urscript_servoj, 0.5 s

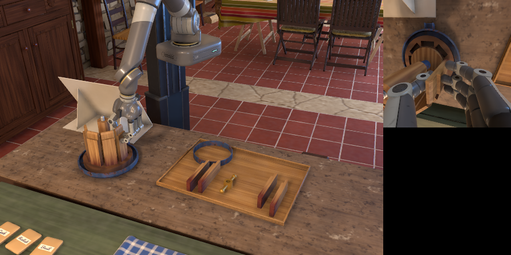R joints 60 46 -9 103 -16 38 -93, 221 -514 153, -17 -4 -98, 92 36 -17, 11, tips 0 -39 177, 30 4 174, 0 -4 167, -30 4 174. Torso joints 933. Base. Camera 1410 -1296 957, -62 61 -49, 71 71 -2
servoj([1.0527, 0.8028, -0.1575, 1.7972, -0.2840, 0.6711, -1.6153])
rq_move(236)
set_thumb([0.000, -0.039, 0.177])
set_index([0.030, 0.004, 0.174])
set_middle([0.000, -0.004, 0.167])
set_ring([-0.030, 0.004, 0.174])
set_torso([0.933])
set_base([0.000, 0.000, 0.0000])

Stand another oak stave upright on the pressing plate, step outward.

servoj([1.0527, 0.8022, -0.1578, 1.7993, -0.2829, 0.6673, -1.6137])
rq_move(191)
set_thumb([0.000, -0.057, 0.176])
set_index([0.030, 0.005, 0.175])
set_middle([0.000, 0.007, 0.173])
set_ring([-0.030, 0.003, 0.174])
set_base([0.000, 0.000, -0.0002])
